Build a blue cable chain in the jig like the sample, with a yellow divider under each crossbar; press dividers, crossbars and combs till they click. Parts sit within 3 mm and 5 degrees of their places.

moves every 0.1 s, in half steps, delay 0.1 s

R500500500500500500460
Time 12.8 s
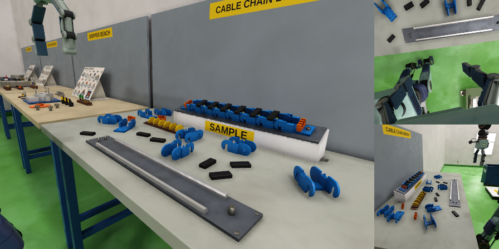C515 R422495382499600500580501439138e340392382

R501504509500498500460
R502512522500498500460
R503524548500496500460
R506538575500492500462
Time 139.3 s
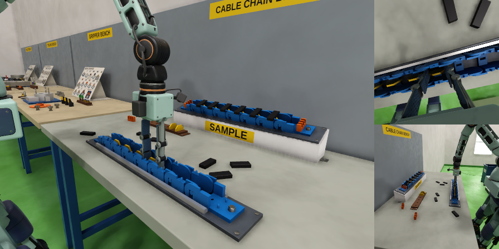C515 R478561382498600500570502429047e435416395

hold
hold
hold
R500484500
R500464502500498500505
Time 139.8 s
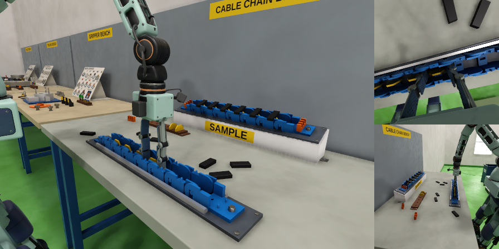C515 R478561382498600500570502429057e435416395

R499444520500492500500
R503438542500482500500
R506458573500468500500
R507486594500456500500e480502534
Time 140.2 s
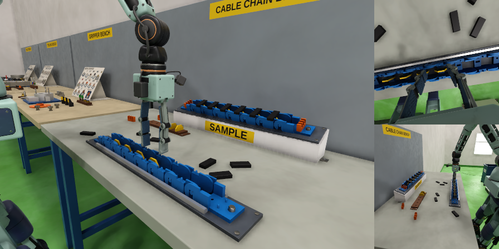C515 R479549388498600501577502436062e427410396

R509500605500452500500e489512540
R508502609500450498500e493514537
R507502604500452498500e496514534
R508500607502452499500e499518533
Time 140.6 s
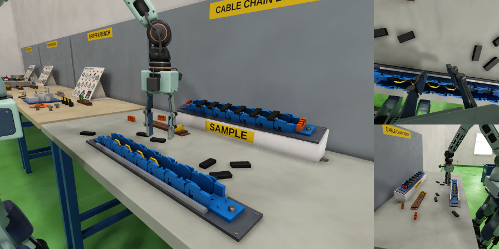C515 R481549410499600500595501468062e424412403

R508500609502450499500
R506502606500452500500
R507500604502452500500
R507500604502452499500
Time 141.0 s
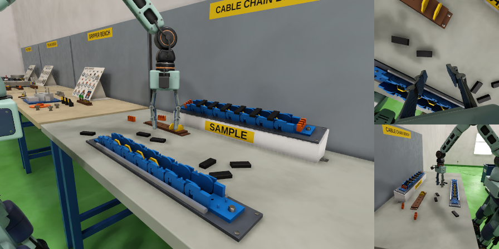C515 R483549437498600500600502509062e424418413

R509500605502452499500
R508500607500452498500
R508502607500452498500
R507502604502452499500
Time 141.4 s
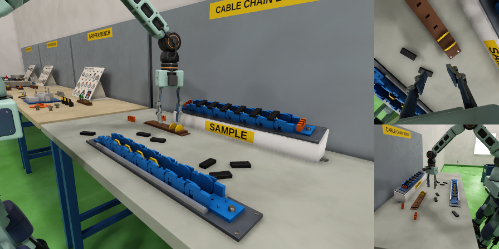C515 R484549457499600499592501540062e426424419

R508504598502454499500
R506508588502460499500
R504516563502472499500
R502520533502484499500
